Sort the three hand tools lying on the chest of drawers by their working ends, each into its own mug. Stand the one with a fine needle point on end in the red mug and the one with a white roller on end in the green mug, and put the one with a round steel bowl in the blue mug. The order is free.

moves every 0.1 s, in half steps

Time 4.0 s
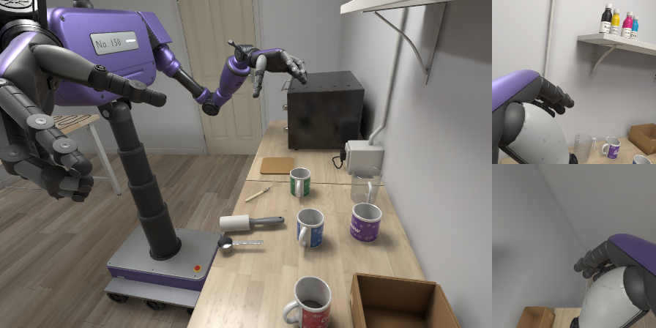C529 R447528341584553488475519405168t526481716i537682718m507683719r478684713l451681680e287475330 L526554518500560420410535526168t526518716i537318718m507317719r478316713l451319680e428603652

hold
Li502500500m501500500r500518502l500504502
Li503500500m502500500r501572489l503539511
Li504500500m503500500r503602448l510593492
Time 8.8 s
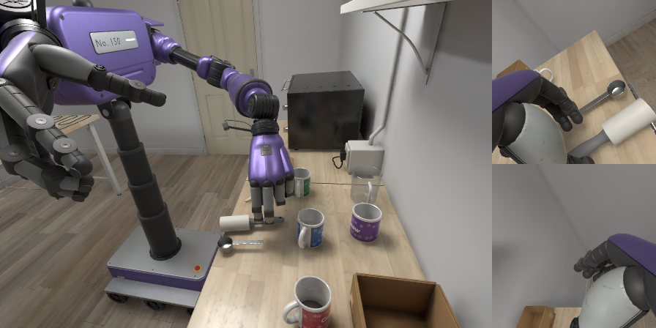C529 R447528342584553488475519405168t526481716i537682718m507683719r478684713l451681680e286474330 L499631411500600500501500600068t526465718i541371719m511371719r483430616l463432605e459543557

hold
hold
L496494503
L496492503
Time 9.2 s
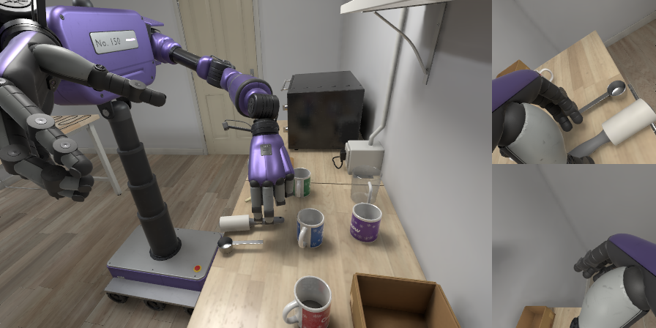C529 R447528341584553488475519405168t526481716i537682718m507683719r478684713l451681680e286474330 L499631411500600500501500600068t526465718i541371719m511371719r483430616l463432605e459543557

hold
hold
hold
L496514503t500495500i500507500m500507500e481498467
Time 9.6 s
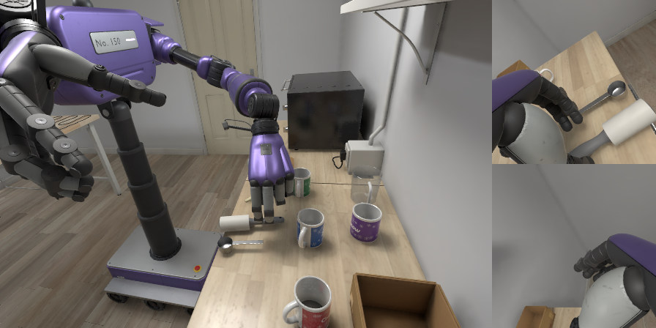C529 R447528342584553488475519405168t526481716i537682718m507683719r478684713l451681680e286474330 L499631411499600499501501600067t526465718i541371719m511371719r483430616l463432605e460542557

L497534505502500498500i500510500m500510500e476500461
L499542504t500495500i500505500m500505500e469508460
L499536504t500496500i500504500m500503500
L499528506t500496500
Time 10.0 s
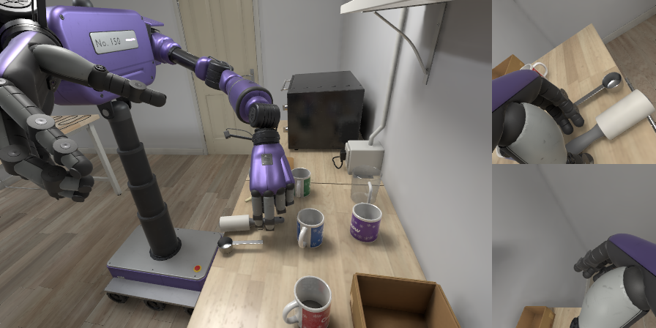C529 R447528341584553488475519405168t526481716i537682718m507683719r478684713l451681680e286474330 L500639411500600501501499600054t527459718i541379719m511379719r483430616l463432605e457543554

L497520507500498498500t499500500i500501500m501500500
L494508503t500496499i500502499m500503499r499500498l500500498
Lt500498500i500501500m500501500r499500500l500500499
R496498499 Lt500496499i500502500m500501500r500500499
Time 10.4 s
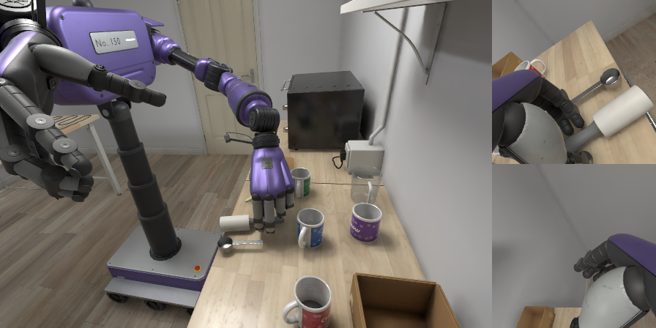C529 R447528341584553488475519405168t526481716i537682718m507683719r478684713l451681680e286474330 L500643412500600501501499600047t527456717i541382719m511382719r482430615l463431603e456545554

Lt500493499i500503500m500502500r500499496l500499496
Lt500497500i500503500m500503500r500500501l500500501
Lt500498501i500504501m500504501r500500502
Lt500499501m500504501l501501503
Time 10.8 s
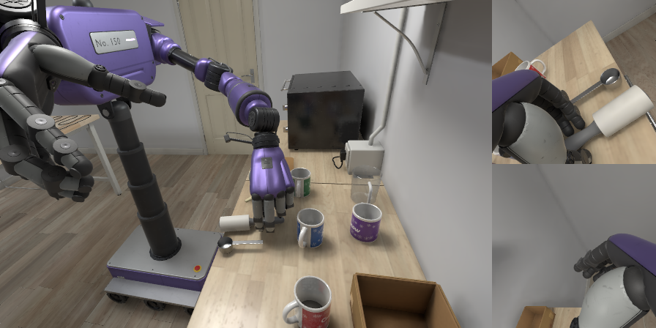C529 R447528341584553488475519405168t526481716i537682718m507683719r478684713l451681680e286474330 L500643412500600501501499600040t527451717i541385719m511384719r483430615l462431604e457545554

Lt500497500i500505500m500505500
Lt500496500i500507499m500506499
Lt500496500i500507500m500506500
Lt500496500i500505500m500505500
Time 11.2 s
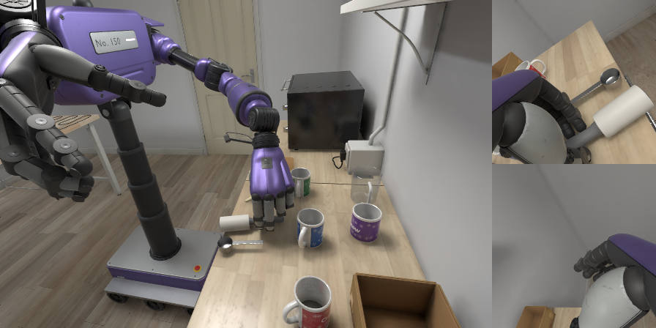C529 R447528341584553488475519405168t526481716i537682718m507683719r478684713l451681680e286474330 L500643412500600501501499600029t527447718i541393719m511391719r483430616l463432605e457545554

Lt499496500i500505500m500505500
Lt499501500i500506500m500501500
Lt499500500i500501500
Lt501490497i499503498m500504498r500500498l500500498
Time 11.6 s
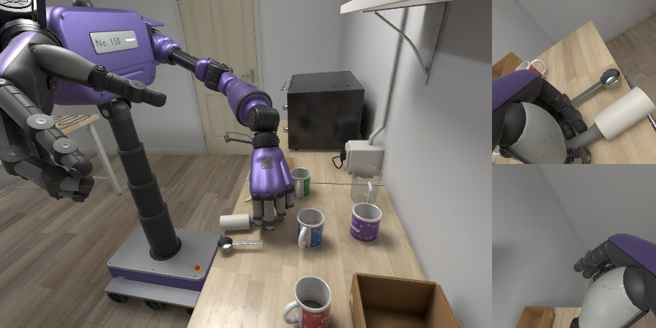C529 R447528341584553488475519405168t526481716i537682718m507683719r478684713l451681680e286474330 L500643412500600501501499600026t526447718i542397720m511394719r483430615l463432604e457545554

Lt502479495i499506497m500509497r500500495l501500495
Lt503474492i498511496m499512495r500500495l501499495
Lt502477493r500500495l502499496
Lt502477493i498512496m499513494r500499495l501499496
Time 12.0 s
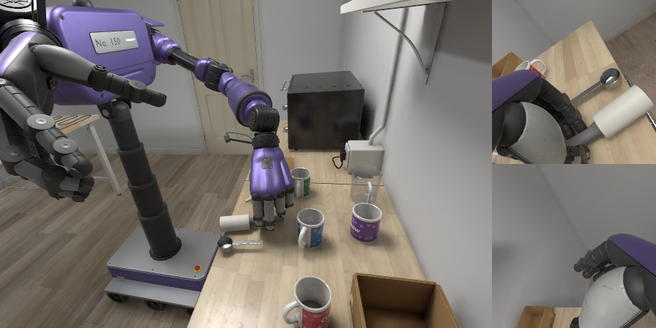C529 R447528341584553488475519405168t526481716i537682718m507683719r478684713l451681680e286474330 L500643412500600501501499600021t527443717i541396719m511394719r483430609l463431599e457545554

Lr500499495l501499496
Lr500499495l500499496
L496492503m499513495r499499495l500499496
L496486503499500494500
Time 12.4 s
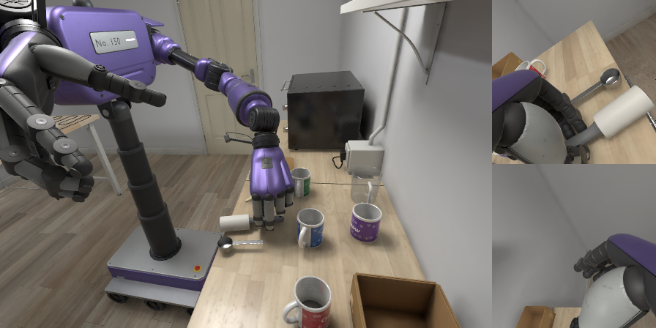C529 R447528341584553488475519405168t526481716i537682718m507683719r478684713l451681680e286474330 L500643412501600501501499600021t527443717i542397719m511394719r483429603l463429593e457545554

L496476501498500486500r499499496l500499496
L496468499497502478500
L494460499496504474500r500498497l500498497
L488456500495504470500
